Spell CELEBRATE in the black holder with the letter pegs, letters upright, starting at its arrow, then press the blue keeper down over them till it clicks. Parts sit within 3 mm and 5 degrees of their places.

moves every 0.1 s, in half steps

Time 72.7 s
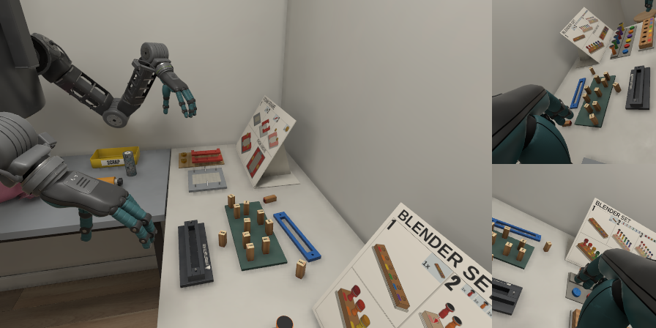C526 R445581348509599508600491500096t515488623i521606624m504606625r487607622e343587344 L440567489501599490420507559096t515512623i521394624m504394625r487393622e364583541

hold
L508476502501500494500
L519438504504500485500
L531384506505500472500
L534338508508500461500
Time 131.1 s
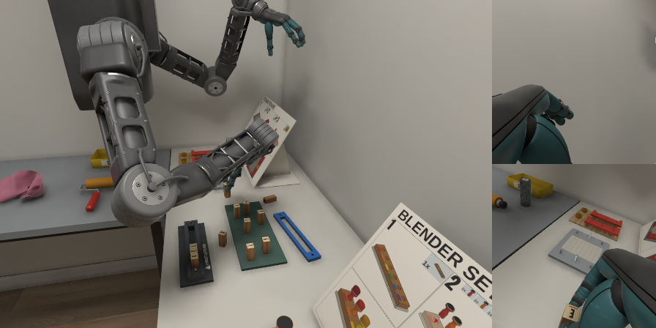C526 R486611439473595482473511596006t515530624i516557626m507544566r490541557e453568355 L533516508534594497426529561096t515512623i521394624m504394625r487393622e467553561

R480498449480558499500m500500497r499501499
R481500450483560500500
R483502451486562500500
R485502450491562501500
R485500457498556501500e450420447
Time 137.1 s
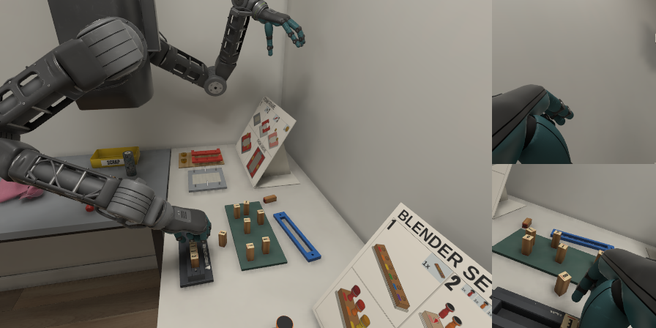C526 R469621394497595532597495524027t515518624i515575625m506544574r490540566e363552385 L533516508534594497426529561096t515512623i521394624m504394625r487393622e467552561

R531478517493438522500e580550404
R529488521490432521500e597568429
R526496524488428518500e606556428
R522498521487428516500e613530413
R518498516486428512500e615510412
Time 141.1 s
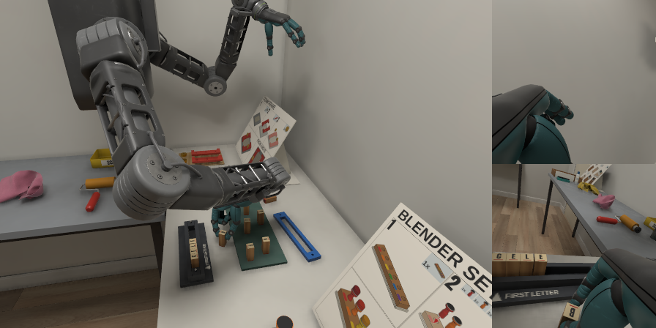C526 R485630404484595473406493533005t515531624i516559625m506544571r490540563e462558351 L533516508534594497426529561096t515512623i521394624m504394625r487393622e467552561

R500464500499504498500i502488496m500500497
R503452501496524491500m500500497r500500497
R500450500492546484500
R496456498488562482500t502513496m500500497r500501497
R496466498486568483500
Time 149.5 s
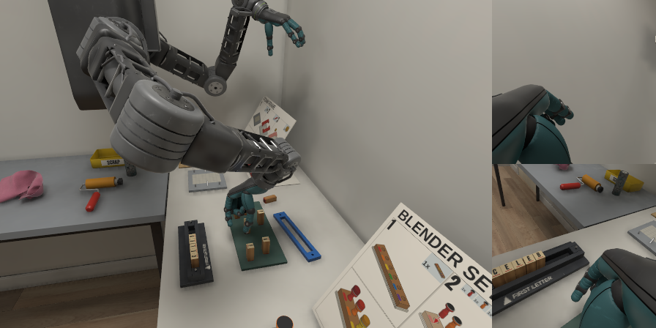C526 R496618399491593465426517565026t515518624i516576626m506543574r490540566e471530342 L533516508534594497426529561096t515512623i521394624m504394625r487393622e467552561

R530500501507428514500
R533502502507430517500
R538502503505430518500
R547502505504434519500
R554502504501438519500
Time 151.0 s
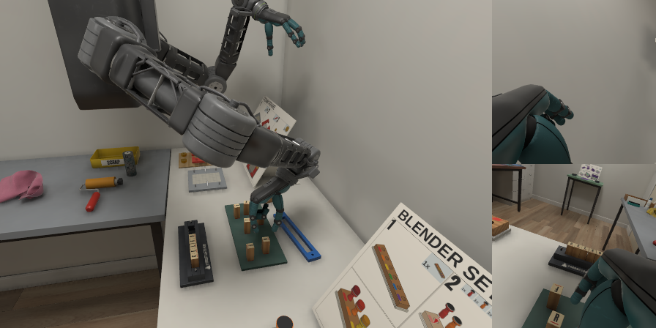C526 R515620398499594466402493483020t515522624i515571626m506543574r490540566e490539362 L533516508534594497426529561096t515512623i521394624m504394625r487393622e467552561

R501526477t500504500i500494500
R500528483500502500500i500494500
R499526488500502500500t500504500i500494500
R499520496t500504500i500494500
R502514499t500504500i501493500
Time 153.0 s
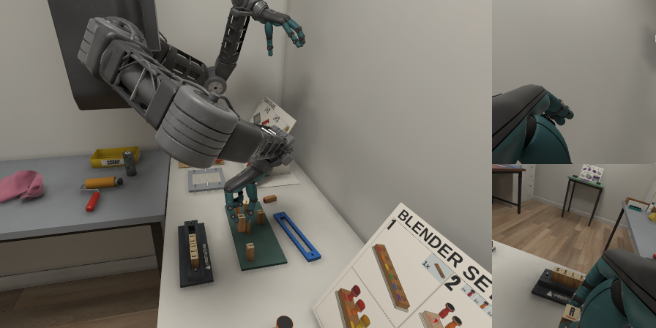C526 R494611398501594466402494481005t516530624i516557625m507544565r490541557e483534352 L533516508534594497426529561096t515512623i521394624m504394625r487393622e467553561

R383498519499494503500
R383502519501494502500m500501498r500501499
R388514516
R399528515500498500500
R430538511
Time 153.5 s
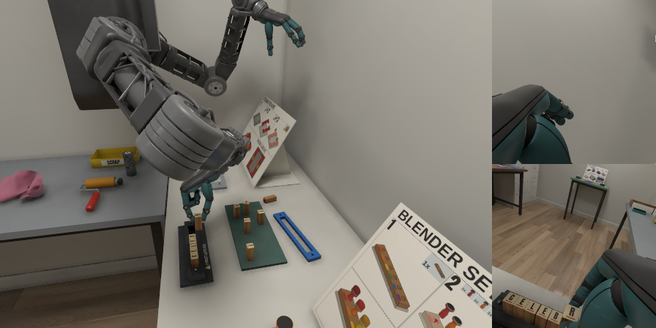C526 R466615402502594466403494477005t516530624i516557625m507545563r490543556e477537348 L533516508534594497426529561096t515512623i521394624m504394625r487393622e467552561

R466540506
R489530502
hold
hold
hold
R502500499
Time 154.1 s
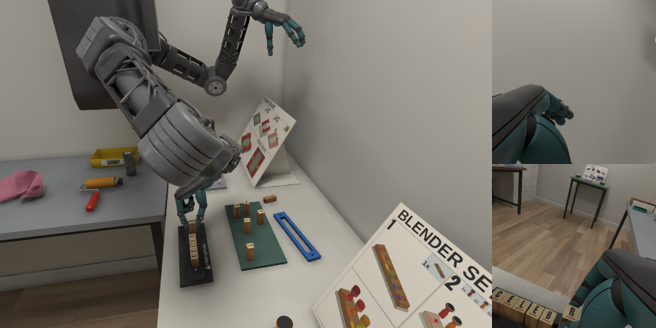C526 R464619403502594466403493477005t516531624i516557625m507545563r490543556e477540349 L533516508534594497426529561096t515512623i521394624m504394625r487393622e467552561

R501504497
R501506494
R499506491502502499500
R499506491503502498500
R499508491503502498500
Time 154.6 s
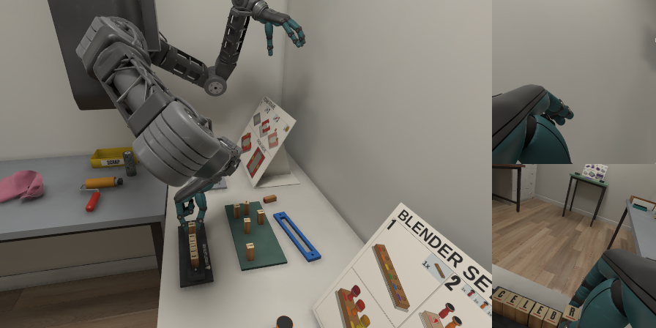C526 R464621401502595468403495478005t516531624i516556625m507545563r490543556e475540348 L533516508534594497426529561096t515512623i521394624m504394625r487393622e467552561

R499510496
R499510496
R501510497
R501510497
R502510499
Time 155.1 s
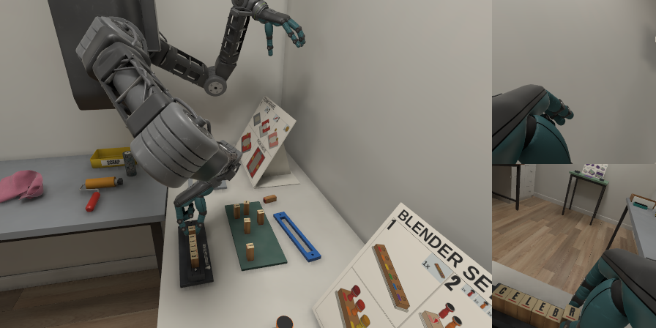C526 R464624400502595468402495478004t516531624i516556625m507545563r490543556e475540348 L533516508534594497426529561096t515512623i521394624m504394625r487393622e467552561

R502512499
R502512499
R500510500502500499500
R500510500
R502510499
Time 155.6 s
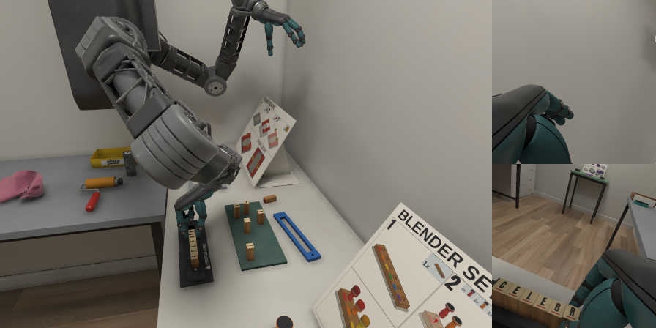C526 R464626400503595469402496478004t516531624i516556625m507545563r490543556e475541348 L533516508534594497426529561096t515512623i521394624m504394625r487393622e467552561

R502510499
hold
R500500500
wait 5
Rt501512497i502489496
R499500498t500506499i501494499
Rt500499500i500501500
Rt500498500i499502500
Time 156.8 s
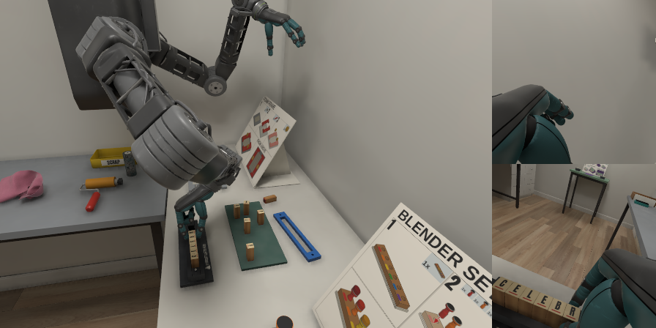C526 R464627400503595469402496478009t515528624i516558626m507545563r490543556e475541348 L533516508534594497426529561096t515512623i521394624m504394625r487393622e467552561

R500500500t500496500i499504500
Rt500489500i499515500m500499503r500499503
Rt500488500i499516500m500499504r500499505
Rt500494500m500497506r500499505
Rm500499507r500499506
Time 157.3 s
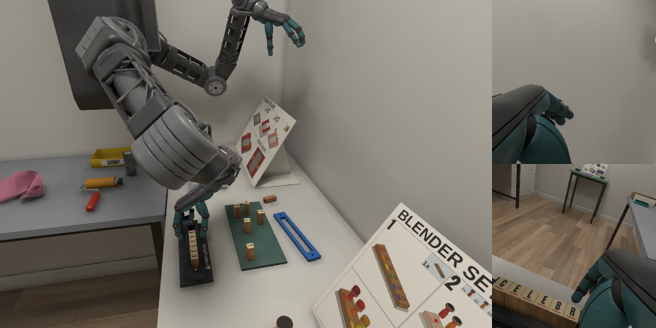C526 R464627400503595469402496478027t515517624i515575626m507542568r490541561e475541348 L533516508534594497426529561096t515512623i521394624m504394625r487393622e467552561

Rm500500506r500499505
R500496500m499502505r500499504
R500482500
R506464505500502500500
R527452525505510497500
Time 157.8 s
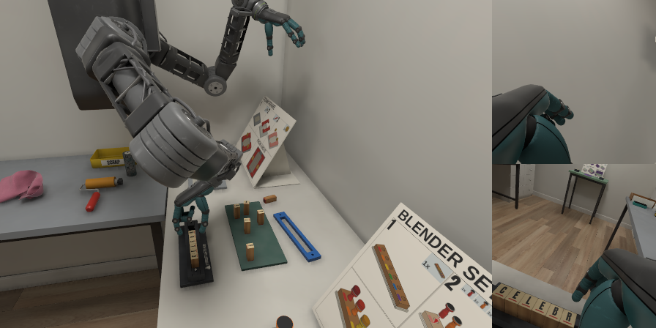C526 R464623401503595469402496479027t515518624i515576626m506544574r490540566e475540348 L533516508534594497426529561096t515512623i521394624m504394625r487393622e467552561

R550450548510518493500
R566466564513526491500
R571486573515530487500
R570498571519536485500
R567500566522542483500
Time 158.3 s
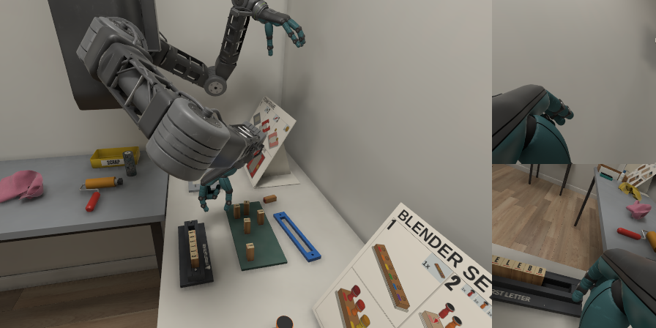C526 R482616419506598481400508506027t515518624i515576626m506544574r490540566e479539351 L533516508534594497426529561096t515512623i521394624m504394625r487393622e467552561

R562500559522544483500
R557500558522546483500
R555502557522548483500
R554502555523548484500e497496495
R556502554524548489500
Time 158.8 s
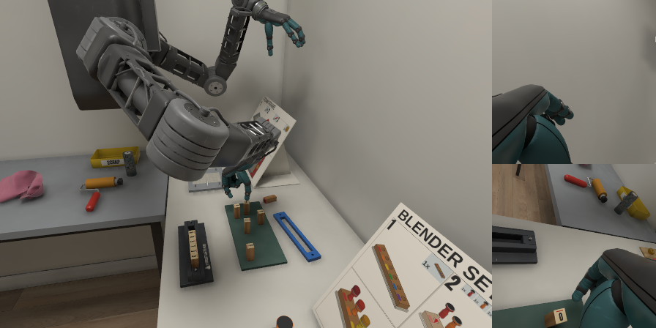C526 R497616435516599496414516549027t515518624i515576626m506544574r490540566e479539350 L533516508534594497426529561096t515512623i521394624m504394625r487393622e467552561

R557500555526548492500
R559500559529546493500
R560500560529544493500
R563502564527542494500
R565508567524538493500
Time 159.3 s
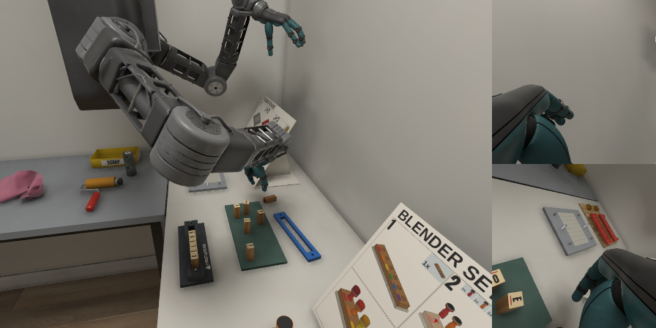C526 R513616451522597512441504581027t515518624i515576626m506544574r490540566e479542352 L533516508534594497426529561096t515512623i521394624m504394625r487393622e467552561

R560530563522532493500
R550552553518526495500
R527560530512518497500e502532525
R510550510507512495500e496520512
R500530500e495508503
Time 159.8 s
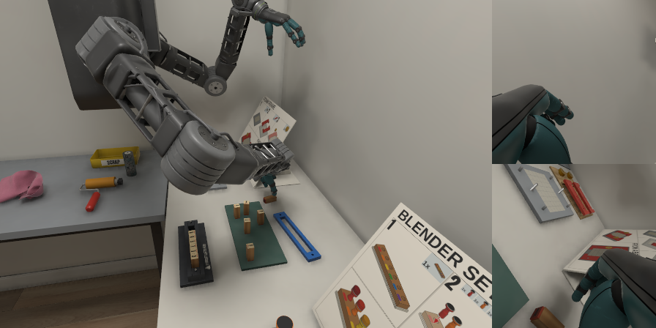C526 R522627461528594518457496590027t515518624i515576626m506544574r490540566e481550359 L533516508534594497426529561096t515512623i521394624m504394625r487393622e467552561

hold
R500502500
hold
Rt500505500i501493500
R499508498503502501500
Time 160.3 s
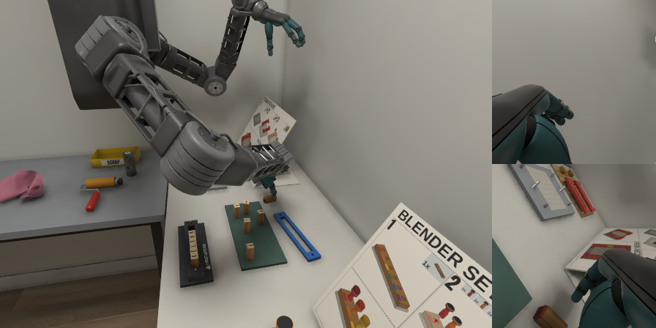C526 R522628461529594518457496590023t515520625i515573626m506544574r490540566e480551359 L533516508534594497426529561096t515512623i521394624m504394625r487393622e467552561

R502516499t500505500i500493500
R503522498t500504500i500493500
R503524498500502500500t500504500i500493500
R502524499t500504500i500493500
R499524498501502502500t499505500i500493500
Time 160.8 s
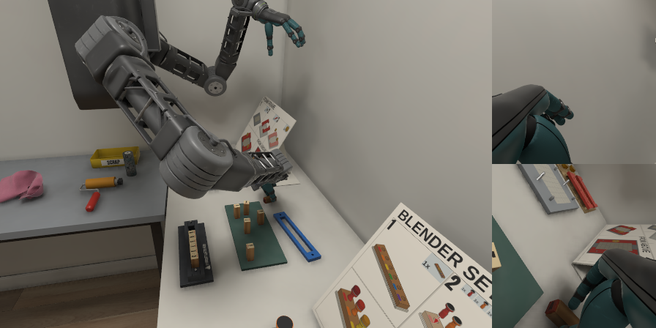C526 R523633460529594519458495591013t515526625i516563626m506544574r490540566e479553361 L533516508534594497426529561096t515512623i521394624m504394625r487393622e467552561

R500516500t499505500i500493500
R502510499t500505500i501492500
R502506499t500501500i500496499
Rt501506498i501492497m500500499r500500499
Rt501511497i502487495m500500497r500500497
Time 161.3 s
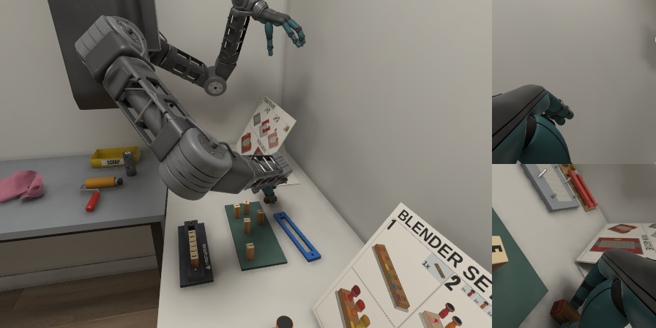C526 R523635460528594519459494591007t514529624i516558626m506544574r490540565e479554361 L533516508534594497426529561096t515512623i521394624m504394625r487393622e467552561

Rt502513496i503485494
Rm500500497r500500497
Ri502487495m500500497r500500497
R498500501m501500497
R498486501m501500497r500500497
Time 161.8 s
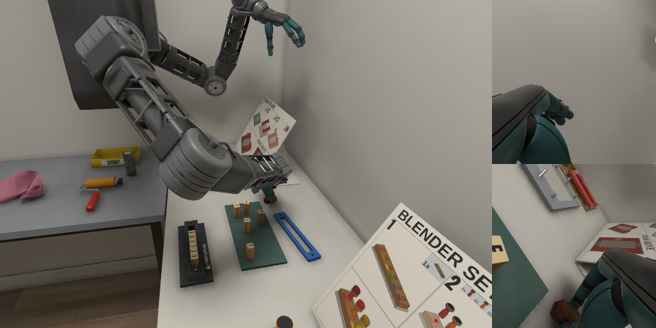C526 R523635460528594519459494591006t515530624i516557626m506544569r490540561e479554361 L533516508534594497426529561096t515512623i521394624m504394625r487393622e467552561

R498464501
R494428499m500500497r500501497
R483408500
R446422503m500500497r500501498
R405454506e482470464
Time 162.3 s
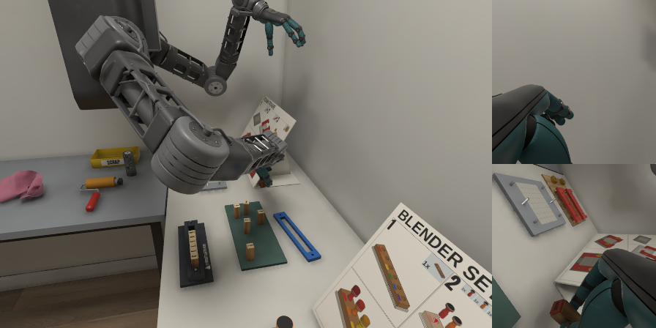C526 R515618460529594519459494591006t515529624i516557626m507544565r490541557e478547355 L534516508534594497426529561096t515512623i521394624m504394625r487393622e467552561

R380482509498500501500m500501497r500501499
R376494510
R376500510
R376502510499500503500
R377506508
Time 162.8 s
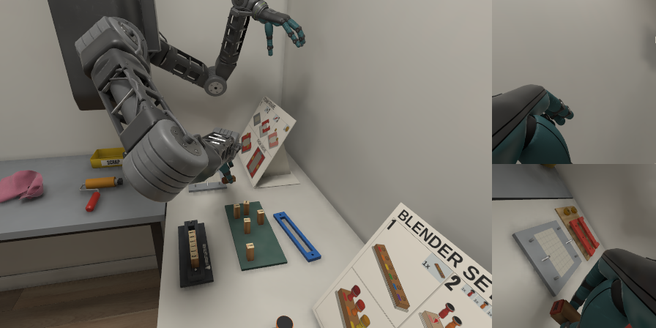C526 R483617462528594518459494591007t515530624i516557626m507545562r490542556e470546348 L533516508534594497426529561096t515512623i521394624m504394625r487393622e467552561

R385518506
R414552505
R449582503
R479578502
R496554501
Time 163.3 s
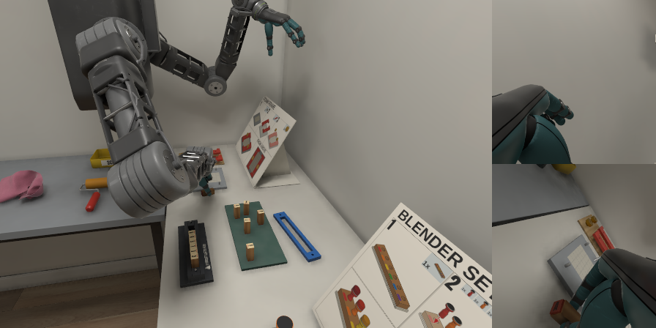C526 R467630463527594518459494591007t515529624i516557626m507545562r490542556e463555349 L533516508534594497426529561096t515512623i521394624m504394625r487393622e467552561

R500528500
hold
hold
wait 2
R500500500
R500504500
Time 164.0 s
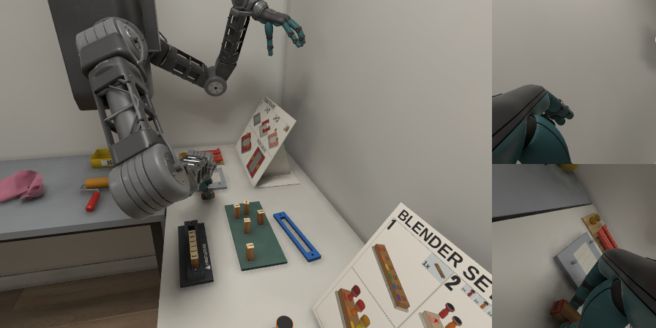C526 R467634463527594518459494591007t515529624i516557626m507545562r490542556e462557350 L533516508534594497426529561096t515512623i521394624m504394625r487393622e467553561

R500508500
R500510500
R500508500
R500508500
R500500500
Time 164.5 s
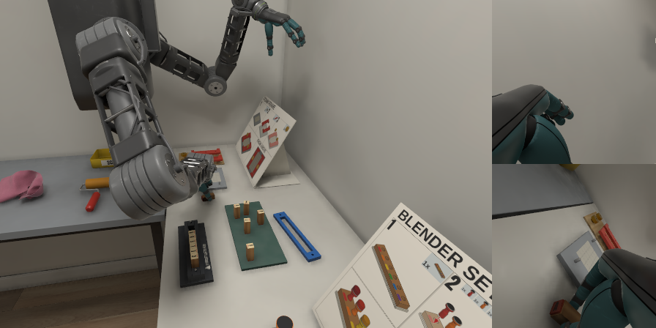C526 R467636463527594518459494591007t515530624i516557626m507545562r490542556e462557351 L533516508534594497426529561096t515512623i521394624m504394625r487393622e467552561

hold
hold
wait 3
Rt502512497i502488496r499501500
Rt501506499i501494498r500501500
R500498500t500499500i500501500r500499500
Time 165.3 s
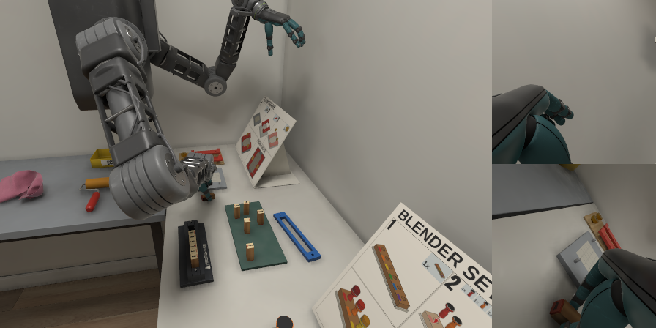C526 R467636463527594518459494591008t515529624i516558626m507545562r490543556e462557351 L533516508534594497426529561096t515512623i521394624m504394625r487393622e467552561

Rt500498500i500502500r501499500
Rt500496500i500504500
Rt500489500i499515499m500499503r500499503
Rt500487500i499517499m500500504r500499505
Rt500494500i499512500m500499505r500498506
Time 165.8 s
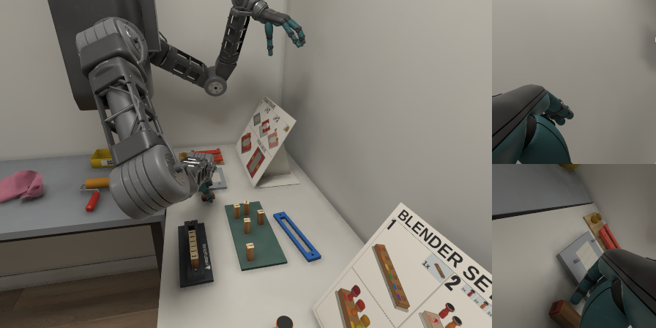C526 R467635463527594518459494591027t515517624i515574625m507545566r490541560e462557350 L533516508534594497426529561096t515512623i521394624m504394625r487393622e467552561

Rm499500506r500499506
R500498500498500501500m499500506
R503488501496500505500m500500505r499500503
R504478502493500512500m500500502
R511476505488498528500i500499500m500500502r500500501
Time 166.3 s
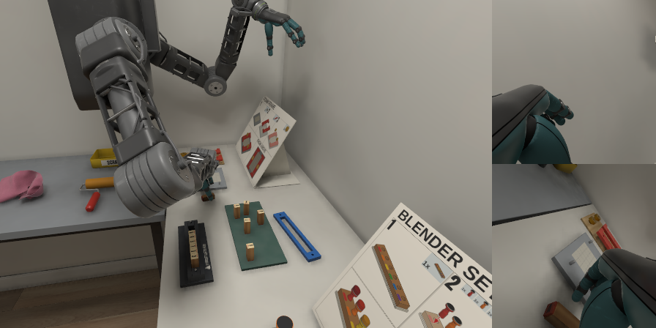C526 R467633463524596516459495591027t515518624i515576626m506544573r490540565e464556351 L533516508534594497426529561096t515512623i521394624m504394625r487393622e467552561

R514478507480496545500m500499501
R521484510473496557500
R522488511471496564500m500500501
R521492513470496566500m500500501
R522494514470496566500
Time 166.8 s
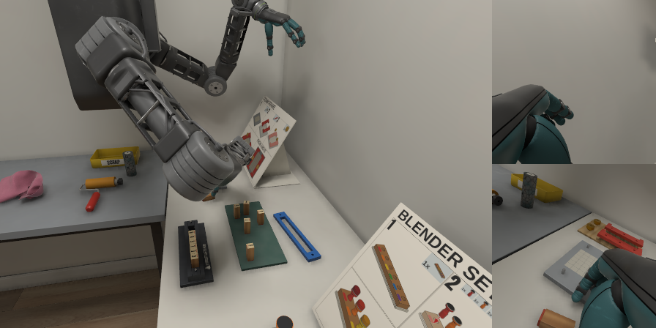C526 R470630464475597493458496591027t515518624i515575626m506544574r490540566e480557364 L533516508534594497426529561096t515512623i521394624m504394625r487393622e467552561

R522498514472496565500
R522500514473496560500
R521498513480498545500
R517498510487500531500
R509502503493500514500
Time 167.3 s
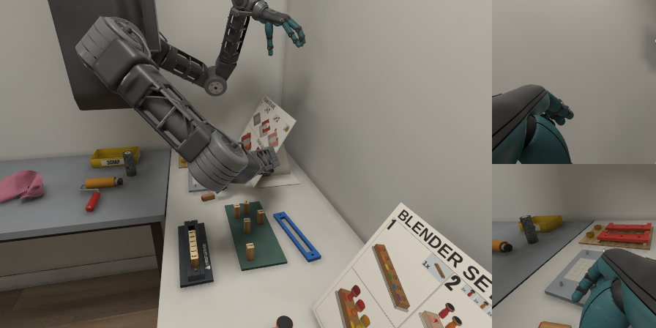C526 R474628467436573474458496591027t515518624i515575626m506543574r490540566e486563383 L533516508534594497426529561096t515512623i521394624m504394625r487393622e467552561

R503502501
hold
R500500500500500500500
hold
R499502498t500505500i500494500
R494508495500498500500
R489516491t500505500i500493500
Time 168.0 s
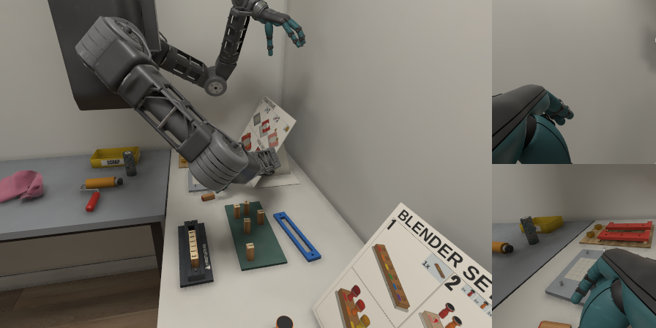C526 R474629467435571473458496591021t515521624i515571626m506543574r490540566e486564384 L533516508534594497426529561096t515512623i521394624m504394625r487393622e467553561

R485522488500498500500t500504500i500493500
R485526488500498500500t500504500i500493500
R490526492500498500500t500504500i500493500
R492524496500498500500t500504500i501493500
R496518498t500505500i501493500
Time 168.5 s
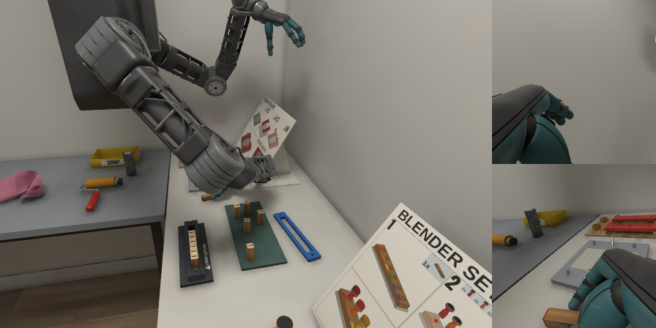C526 R471635464435571472456496590010t515527624i515561626m506544574r490540566e484566384 L533516508534594497426529561096t515512623i521394624m504394625r487393622e467553561

R499512498t500505500i501493500
Rt500501500i500497499
R500504500t499505498i501492497m500500499r500500499
Rt499510497i502488495m500500497r500500497
Rt499513496i503486495
